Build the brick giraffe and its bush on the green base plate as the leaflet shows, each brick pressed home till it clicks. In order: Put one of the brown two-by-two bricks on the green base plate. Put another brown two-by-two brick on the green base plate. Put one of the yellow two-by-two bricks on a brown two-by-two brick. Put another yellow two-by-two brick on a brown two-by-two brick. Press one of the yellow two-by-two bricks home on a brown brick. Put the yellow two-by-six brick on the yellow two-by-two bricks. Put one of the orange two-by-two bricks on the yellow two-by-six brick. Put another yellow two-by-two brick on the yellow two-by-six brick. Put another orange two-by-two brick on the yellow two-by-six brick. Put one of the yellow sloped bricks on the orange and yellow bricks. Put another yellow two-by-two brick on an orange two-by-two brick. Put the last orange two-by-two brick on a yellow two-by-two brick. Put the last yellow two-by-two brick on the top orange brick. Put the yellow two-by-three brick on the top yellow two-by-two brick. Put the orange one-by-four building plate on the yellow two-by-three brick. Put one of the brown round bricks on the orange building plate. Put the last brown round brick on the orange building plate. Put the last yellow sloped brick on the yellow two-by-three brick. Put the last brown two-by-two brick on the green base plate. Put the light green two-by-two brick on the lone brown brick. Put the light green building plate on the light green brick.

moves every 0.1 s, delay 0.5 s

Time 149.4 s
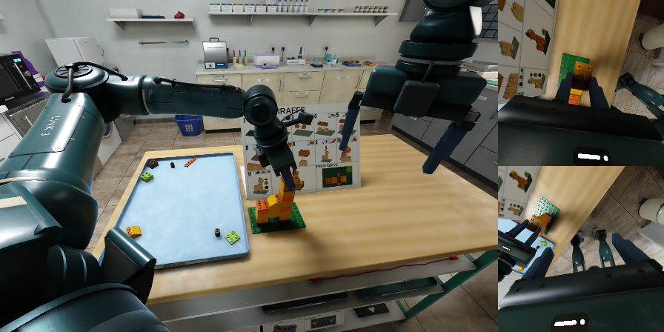C536 R552545315500600501585500447110e592502253 L523581344537593506515501401031e428525335

L500500500
L500497500
L500496500
hold
hold
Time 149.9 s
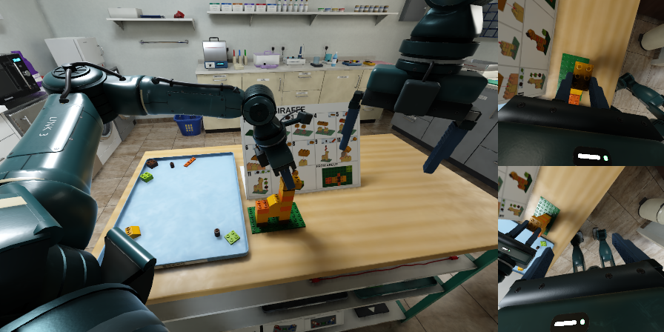C536 R552545315500600501585500447110e591502253 L523581344538592506515501401031e428526335

hold
L500500500500499500500
L500501500
L501501500500499499500
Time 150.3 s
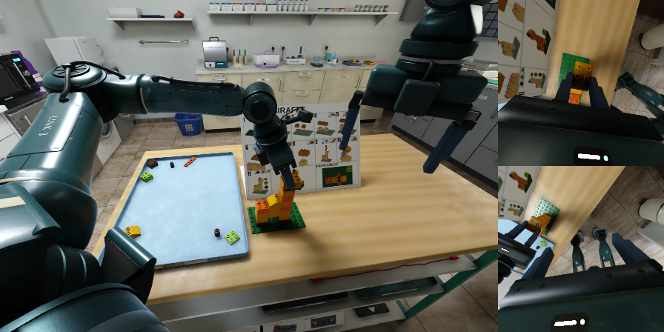C536 R552545315500600500585500447110e591502252 L523580344537593506514501401031e428525334

L502500500
L501500501
L500502500
L500504500
L500505500
L501508500500500501500
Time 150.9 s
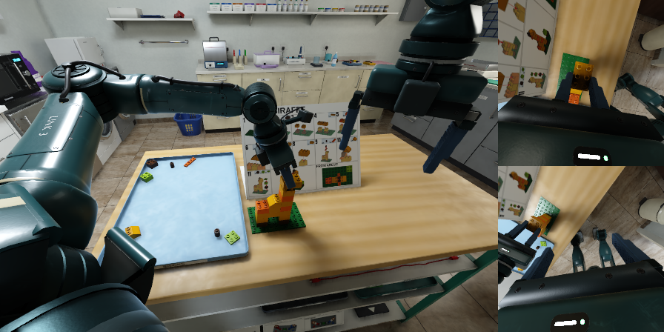C536 R552545315500600500585500447110e591502252 L523580344538592507516501401031e428525334

L501513500
L501513500
hold
L500506500
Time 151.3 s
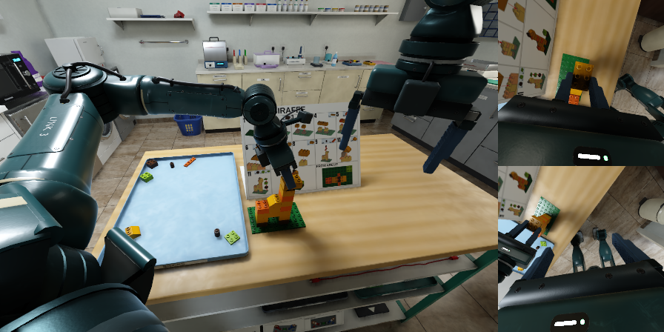C536 R552545315500600500585500447110e591502252 L523581344538592507516501401031e428526335

L499501500
hold
L499500500500500500500
hold
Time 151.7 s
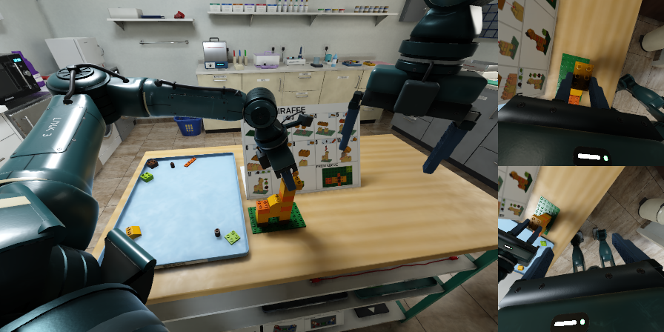C536 R552545316500600501585500447110e592502253 L524582344538592507516501401031e429526335

hold
hold
L500500500500500500513
hold
